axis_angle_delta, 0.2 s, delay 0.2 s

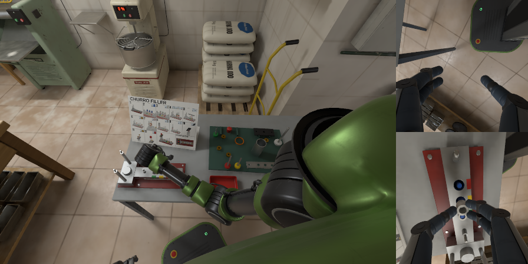R 498 -21 918, -11 5 -99, -86 49 12, 15, tips 0 -17 145, 12 15 146, -12 15 146. L 139 217 897, 27 -2 -96, -96 7 -27, 70, tips 0 44 145, 12 -43 147, -12 -43 147. Base. Head -28 54. Camera 95 -33 1736, 51 -27 -81, -47 -88 0

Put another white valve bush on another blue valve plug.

right position: 0.0 0.1 -0.2; rotation: 0.93 -0.25 0.26 0.3; gripper: 0.0; thumb: 0.0 0.6 -0.3; index: 0.0 -0.4 -0.1; middle: 0.0 -0.6 -0.2
left position: 0.0 0.0 0.0; rotation: 0.24 0.97 0.00 0.1; gripper: 7.0; thumb: 0.0 0.0 0.0; index: 0.0 0.0 0.0; middle: 0.0 0.0 0.0
base: 0.0 0.0 0.0
